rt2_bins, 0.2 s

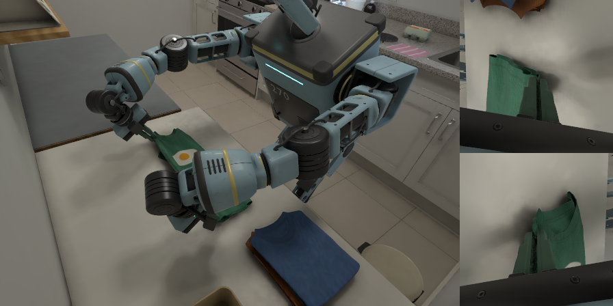R 562 -191 38, -59 2 -81, -81 2 59, 5. L 565 208 36, -59 1 -81, 81 0 -59, 3. Base. Camera 813 565 626, -47 -60 -65, -81 58 6

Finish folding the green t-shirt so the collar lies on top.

0 129 128 128 128 128 128 244 128 128 128 128 128 128 247 128 128 128
